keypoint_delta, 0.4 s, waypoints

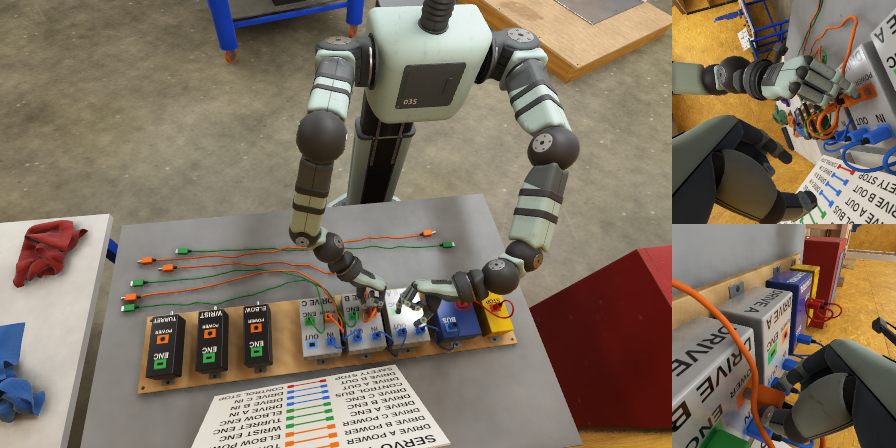R 126 855 245, 11 71 -69, 99 -2 13, 6, tips 12 25 104, 13 51 106, 6 38 53, -9 36 47. L 186 751 201, -51 57 -65, 82 8 -57, 20, tips 12 -17 105, 12 -62 105, 5 -36 62, -8 -34 55. Base. Camera 1778, 4 87 49, 100 -4 0

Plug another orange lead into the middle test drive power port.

R496510499504501502492501501t504532484i507469482m500499501r501500501 L499500500496500502503501497t500500500i500500500m500500499r500500500 B500500500
